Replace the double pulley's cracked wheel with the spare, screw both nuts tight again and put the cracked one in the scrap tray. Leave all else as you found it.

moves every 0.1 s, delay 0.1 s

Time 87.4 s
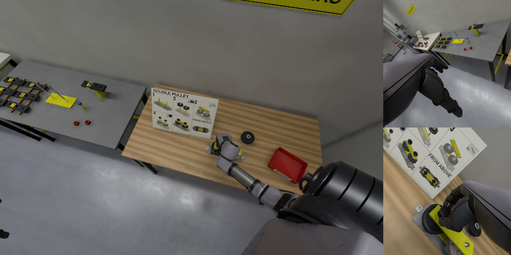C563 R545728334501600499489501599030t516524624i522568624m505571624r488541557l473539552e589650246 L351643243500600500568500427096t515512623i526395624m505394625r484394622l460398603e424632182

R498500506501453502500t502529490i499493498m500491497r500501499l500501499
R498500506501454501500t501527491i500494498l500501499
R498500506500453501500t500527492i499491498m500490497
R497500506500452502500t500530490i499490497m500489496
R497500506500450502500t500534488i499488496m500488495
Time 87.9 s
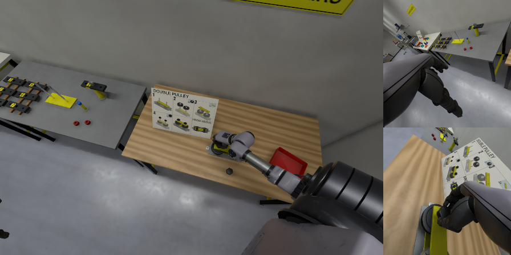C563 R546728333502600499418502557031t519522624i522568624m505569624r488543556l472540551e603644259 L351643243500600500568500427096t515512623i526395624m505394625r484394622l460398603e424632182

R497500506500445502500
R496499507500441502500t499535487i499487496m500487495
R496499507500440502500t499537486i499486496
R495499507499441502500t498538485i499485496m500486495
R494499506499440501500t498538485i499484495
